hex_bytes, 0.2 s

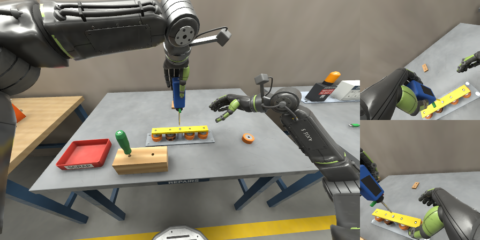R 148 305 402, -74 67 -4, -6 0 100, 73, tips 15 3 125, 21 91 126, 4 91 125, -12 92 122, -28 93 108. L 3 203 398, 0 100 0, 9 0 -100, 36, tips 16 -22 124, 21 -73 126, 4 -72 125, -12 -72 122, -28 -68 109. Base. Head -4 41. Camera 462, 0 65 76, 100 0 0

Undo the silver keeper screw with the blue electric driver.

8008008008008008003DF80080080080080080080080080080080080080080080081082182A800800800C82800800800800800800800800800800800800800800800800800800800800
